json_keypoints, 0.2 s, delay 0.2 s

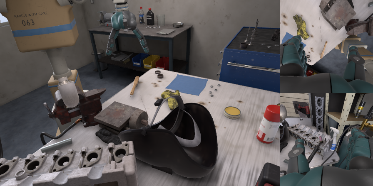R 628 -260 354, 87 48 -14, 49 -87 7, 156, tips 0 -96 181, 43 93 184, 14 93 184, -14 93 184, -43 93 184. L 343 463 383, 0 0 -100, 0 -100 0, 156, tips 0 97 180, 43 -93 183, 14 -93 183, -14 -93 183, -43 -93 183. Camera 1256 400 673, -84 10 -53, 17 98 -9
{"right": {"points": [523.4, -316.8, 371.6, 584.4, -183.0, 348.1, 670.6, -336.3, 360.7], "thumb": [0.0, -95.8, 180.6], "index": [42.7, 92.9, 183.7], "middle": [14.2, 92.9, 183.7], "ring": [-14.2, 92.9, 183.7], "little": [-42.7, 92.9, 183.7]}, "left": {"points": [343.5, 462.8, 502.9, 343.0, 374.4, 383.0, 343.0, 550.8, 382.8], "thumb": [0.0, 96.6, 180.2], "index": [42.7, -93.4, 183.4], "middle": [14.2, -93.4, 183.4], "ring": [-14.2, -93.4, 183.4], "little": [-42.7, -93.4, 183.4]}}

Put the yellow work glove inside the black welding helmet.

{"right": {"points": [523.2, -316.2, 371.9, 584.3, -182.3, 348.9, 670.5, -335.7, 361.7]}, "left": {"points": [343.8, 461.3, 466.6, 343.5, 373.2, 346.6, 343.5, 549.6, 346.6]}}
